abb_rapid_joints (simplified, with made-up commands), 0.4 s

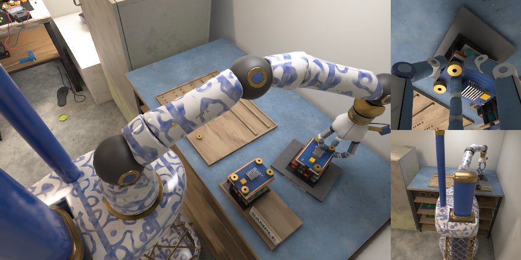R joints 7 65 -45 49 41 79 128, 631 -248 958, -1 1 -100, -98 -20 0, 29, tips 0 -23 147, 18 12 146, -20 11 146. Torso joints 567. Base. Camera 16 -317 1597, 38 48 -79, 79 -61 2
MoveAbsJ [6.7,64.8,-45.3,49.1,41.3,79.0,128.2], v10, fine, tool0;
g_MoveTo 28.9;
Set_thumb [0.0,-23.0,146.5];
Set_index [18.2,11.6,146.5];
Set_middle [-19.7,11.5,146.4];
Set_torso [567.4];
Set_base [0.0,0.0,0.0];

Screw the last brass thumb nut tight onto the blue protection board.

MoveAbsJ [5.4,61.6,-45.3,51.4,39.7,79.9,124.4], v80, fine, tool0;
g_MoveTo 28.5;
Set_thumb [0.0,-22.0,146.5];
Set_index [18.9,11.4,146.5];
Set_middle [-19.4,11.3,146.4];
Set_base [-0.1,0.0,0.0];
